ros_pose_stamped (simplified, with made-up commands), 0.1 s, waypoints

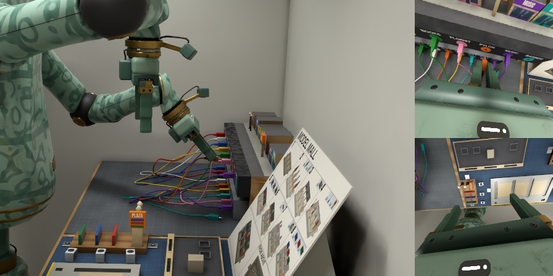R 325 -177 299, 0 0 -100, 0 -100 0, 110. L 522 137 144, 64 -10 -76, -15 -99 -1, 11. Base. Camera 222 -1349 539, 19 96 -23, 98 -18 3
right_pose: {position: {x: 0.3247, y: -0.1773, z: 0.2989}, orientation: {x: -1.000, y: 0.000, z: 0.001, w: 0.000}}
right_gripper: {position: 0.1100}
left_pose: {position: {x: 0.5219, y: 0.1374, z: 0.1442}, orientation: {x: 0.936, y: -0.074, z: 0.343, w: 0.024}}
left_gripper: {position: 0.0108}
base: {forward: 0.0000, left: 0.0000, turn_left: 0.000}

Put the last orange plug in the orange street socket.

right_pose: {position: {x: 0.3244, y: -0.1767, z: 0.2989}, orientation: {x: -1.000, y: 0.000, z: 0.001, w: 0.000}}
left_pose: {position: {x: 0.5309, y: 0.1354, z: 0.1297}, orientation: {x: 0.936, y: -0.074, z: 0.343, w: 0.024}}
left_gripper: {position: 0.0000}
base: {forward: 0.0001, left: 0.0000, turn_left: 0.000}
